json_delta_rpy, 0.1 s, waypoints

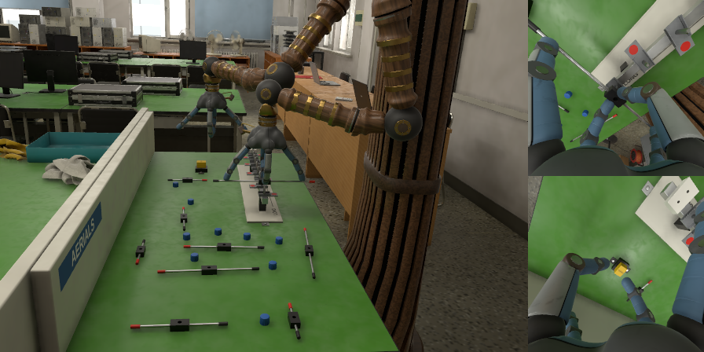R 604 -398 162, 0 0 -100, 0 100 0, 39, tips 0 -30 179, 145 0 157, 0 29 179, -145 0 159. L 357 127 138, 0 0 -100, 13 -99 0, 14, tips 0 16 176, 125 0 172, 0 -18 176, -125 0 172. Base. Camera 339 1572 624, 1 -95 -31, -100 -3 4

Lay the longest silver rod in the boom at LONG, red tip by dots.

{"right": {"position": {"x": -0.1, "y": 0.1, "z": 0.2}, "rotation": {"roll": 0.0, "pitch": -0.1, "yaw": 0.0}, "thumb": {"thumb_x": 0.0, "thumb_y": -0.2, "thumb_z": -0.4}, "index": {"index_x": 0.3, "index_y": 0.0, "index_z": -0.3}, "middle": {"middle_x": 0.0, "middle_y": 0.0, "middle_z": -0.3}, "ring": {"ring_x": -1.1, "ring_y": 0.0, "ring_z": -0.7}}, "left": {"position": {"x": -2.2, "y": 0.7, "z": -10.8}, "rotation": {"roll": 0.4, "pitch": 0.1, "yaw": -0.5}, "grip": 0.00, "thumb": {"thumb_x": 0.0, "thumb_y": -34.8, "thumb_z": -29.0}, "index": {"index_x": -8.9, "index_y": 0.0, "index_z": 3.8}, "middle": {"middle_x": -0.9, "middle_y": 50.9, "middle_z": -49.0}, "ring": {"ring_x": 7.5, "ring_y": -0.3, "ring_z": 3.6}}, "base": {"forward": -0.7, "left": 0.4, "turn_left": 0.0}}
